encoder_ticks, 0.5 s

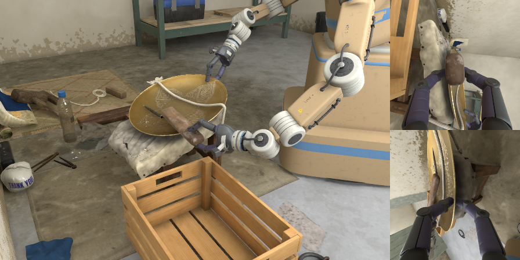R joints 83 -7 -79 60 -31 -27 -114, 556 163 345, 39 62 -68, -36 -58 -73, 0, tips 0 -10 146, 0 5 145. L joints 26 49 -21 51 1 46 -128, 538 518 296, 93 -32 -17, 19 4 98, 20, tips 0 19 145, 0 -18 146. Torso joints 9. Camera 325 1397 807, 20 -85 -48, -97 -23 0
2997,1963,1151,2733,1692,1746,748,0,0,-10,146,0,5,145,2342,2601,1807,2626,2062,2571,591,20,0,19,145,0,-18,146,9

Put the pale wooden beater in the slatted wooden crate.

2997,1965,1151,2736,1691,1744,748,1,0,0,142,0,-4,141,2272,2651,1838,2761,2088,2478,597,4,0,-11,130,0,23,121,9
